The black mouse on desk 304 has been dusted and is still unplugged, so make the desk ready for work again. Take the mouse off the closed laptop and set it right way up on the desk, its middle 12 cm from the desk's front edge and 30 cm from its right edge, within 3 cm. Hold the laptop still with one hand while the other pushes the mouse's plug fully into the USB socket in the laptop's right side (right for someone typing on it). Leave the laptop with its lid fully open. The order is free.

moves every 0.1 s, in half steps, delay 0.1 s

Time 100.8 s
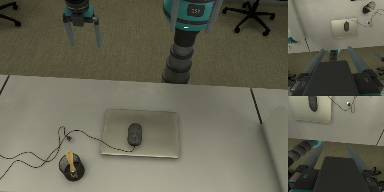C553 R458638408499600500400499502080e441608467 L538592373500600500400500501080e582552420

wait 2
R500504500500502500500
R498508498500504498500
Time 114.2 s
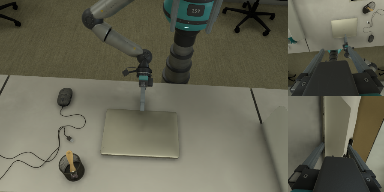C553 R509707384498551414498414449080e455647459 L538592374500600500400500501080e582552420

R499488496 L516526499496506501460e543484501
R499476496 L532550497490510502460e579474503
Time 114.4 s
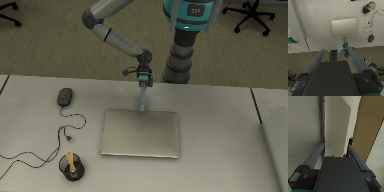C553 R509707384498551414499414449080e455647459 L538592374500600500400500501080e582552420

R501466494496500501500 L543560499487514505460e584474510
R500450490492500500500 L545570500485516505460e586482510
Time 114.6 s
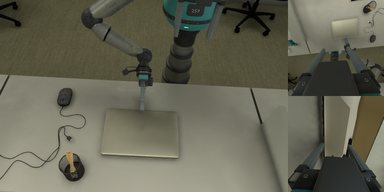C553 R509705384498551414498414449080e455646459 L542598373500600497400500505069e591549421

R499432486488500501500 L549580500485518505460e594496498
R499416476484500501500 L553582499485518505460
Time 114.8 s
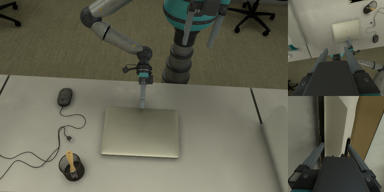C553 R509701384498549413499413451080e453645459 L547606373497600491401498511051e600547422

R498406464480500500500 L549580500485518505460
R497402449480500500500 L543578501483520506467
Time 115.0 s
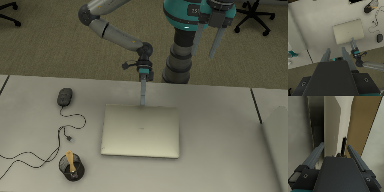C553 R509692382498545411499411455080e452642459 L553615373494599485402497518033e610547421

R499406437484500499500 L539580500483520506500e564522492
R498412427490500500500 L534580499485518505500e556530486
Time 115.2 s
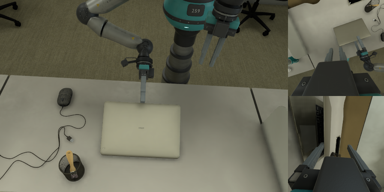C553 R509685379498540409499409460080e451640457 L556621373492598481403496524020e617548421

R499422418494500501500 L531582499487516505500e553540478
R499432412 L525582501489514505500e550554469
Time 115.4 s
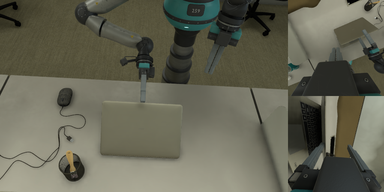C553 R509673369498536407499407464080e451638454 L561633373487596474406496533000e624552420

R498444406 L520584500490512502500e547566461
R499456402502500500500 L516586499490510502500e539572461
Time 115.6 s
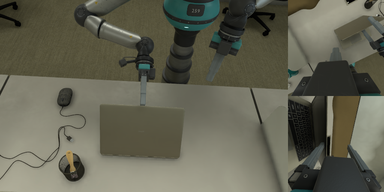C553 R509665360497535406499406465080e451637448 L564642373483594471408496539000e630558416

R499468400506500499500 L512588499491510504500e533576464
R498480398508500500500 L508588498491510504500e525580466
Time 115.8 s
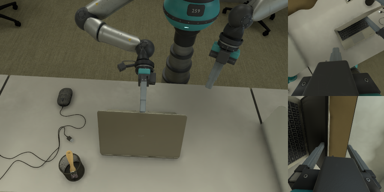C553 R508660349497536407499407464080e454637442 L566652374481593468410496542000e634566412

R498494396513500501500 L503588497490510502500e524588468
R498506396516500501500 L500588498490510502500
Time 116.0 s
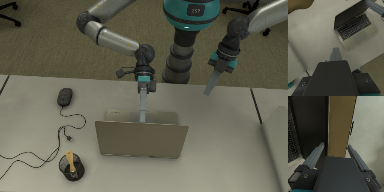C553 R508658338497540408499408460080e457636435 L567662374479592466411496546000e637575408

R499516402516498499500 L500584498490510502500
R499524410516498499500 L498582500491510504500e511582485
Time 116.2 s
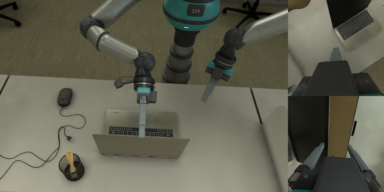C553 R508658327497546411499411454080e462636427 L567672374477590464413497549000e639584405

R497530419515500501500 L498582498489510505500e517596492
R499532431511500502500 L500584498489510505500e518600500
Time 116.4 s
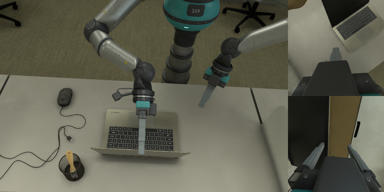C553 R508661316498551414499414449080e467635420 L566681374474589462415498553000e639593403

R498532445508500500500 L500574498490510502500e516584507
R497528456506502499500 L500542500
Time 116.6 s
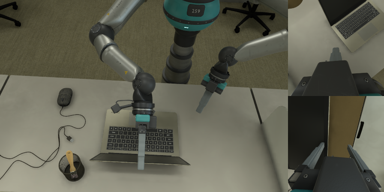C553 R508663310498555416499416445080e472634415 L566688374472587460417499555000e641604403

R496524464504502499500 L500512500
R498514480
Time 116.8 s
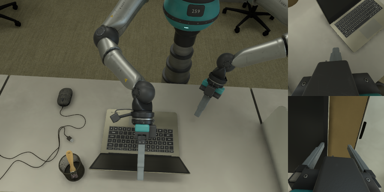C553 R507667303498558418498418442080e477634412 L566696374470586458419500558000e642610403

hold
R500500498500500500500 L500500500
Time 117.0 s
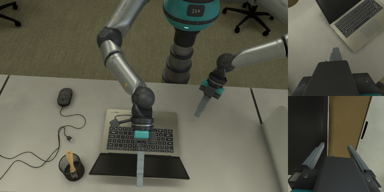C553 R507669301498559419498419441080e479634410 L566696374470586458419500558000e642610403

R500500498
hold
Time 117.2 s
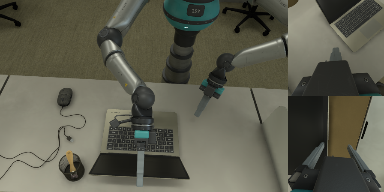C553 R507669301498559419498419441080e479633410 L566696374470586458419500558000e642610403

R499496506 L496498493
R497478533 L485490468502496500500
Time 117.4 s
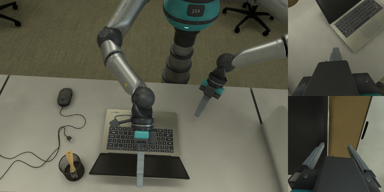C553 R507669301498559419498419441080e479633410 L566696374470586458419500558000e642610403

R491468563502504498496 L474482444502494500500
R476482579511520485500 L468478435502494500500
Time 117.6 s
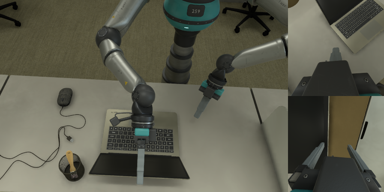C553 R507667304498559419498419441080e476633412 L565695371471586458418500557000e640609402

R463504582519536473496e458496534 L469478433502494500500
R452522582522544469500 L469480433502492500500
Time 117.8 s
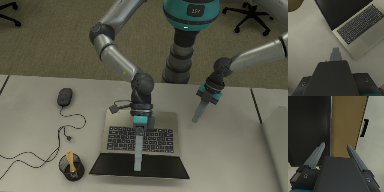C553 R506664310497560420494420440076e471633416 L562693365472586458417500556000e635606400

R446530579523548466496 L467478433502492498500
R446534579525548466500 L468478435503494497500
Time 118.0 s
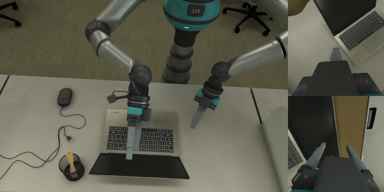C553 R500666321491568427471428437072e467633420 L558691356473587458415499553000e630604397

R448534581525548466496 L473482440502494500500
R448534583523548466500 L485488467500496500500
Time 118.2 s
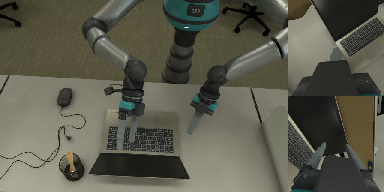C553 R494670330488575435451439438068e463634424 L555688349475588459414500551000e624603395

R448532583524546468496 L496496491
R450528582520540471500
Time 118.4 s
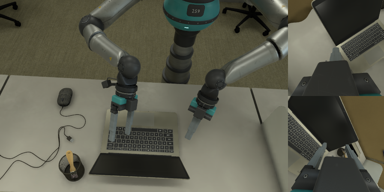C553 R489674339488582444433452444064e459634429 L553687344476588459413500549000e621602395

R452528580517534476496
R452526582518532478500
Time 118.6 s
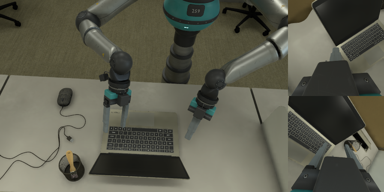C553 R484676346489586451423461450060e455633434 L552687344476588458413500549000e620602395

R454526582518532478496
R454526582515532476500
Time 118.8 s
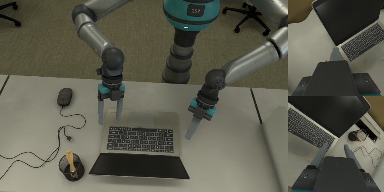C553 R478680357491591459412474461056e451630441 L553687344476588458413500549000e621602395

R453524584515532476496
R453522584516530478500
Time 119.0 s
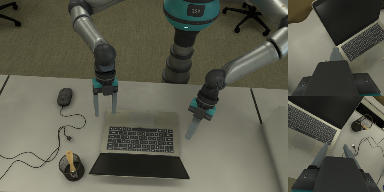C553 R473683366495593465406484471052e447626448 L553687344476588458413500549000e621602395

R459520574514528481496
R477512544510516488500
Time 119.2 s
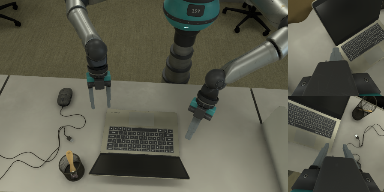C553 R468685376499596470402494482048e444619456 L553687344476588458413500549000e621602395

R492504512503504495496
hold
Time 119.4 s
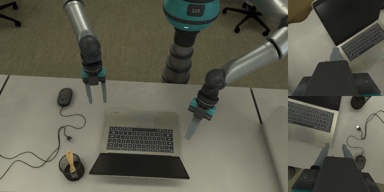C553 R465687381502596473401499488044e442614459 L553687344476588458413500549000e621602395

R500500500500500500496
hold
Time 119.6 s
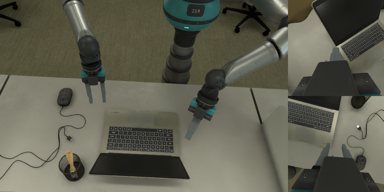C553 R465687381503596474401500489040e442614459 L553687344476588458413500549000e621602395

R500500500500500500496
R500508500e500508498 L500508500e498504498
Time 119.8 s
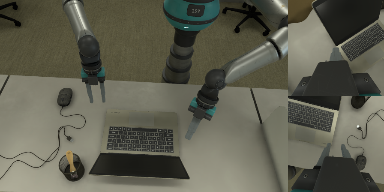C553 R465687381503596474401500489036e442614459 L553687344476588458413500549000e621602395

R500522500500500500496e500522498 L500522500e500518498
R500536500e502536498 L498538500e500536500
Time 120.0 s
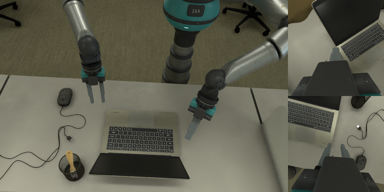C553 R465687381503596474401500489032e442615459 L553687344476588458413500549000e620603395

R500548500500500500496e501542496 L500548500e498546498
R500550500e501544496 L500550500e498546500
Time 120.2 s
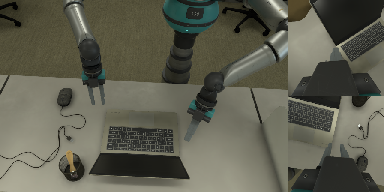C553 R465692381503596474401500489028e442619459 L553692344476588458413500549000e620607394

R500546500500500500496e500546498 L500546500e500544500
R500544500e500546498 L500542500e500544500
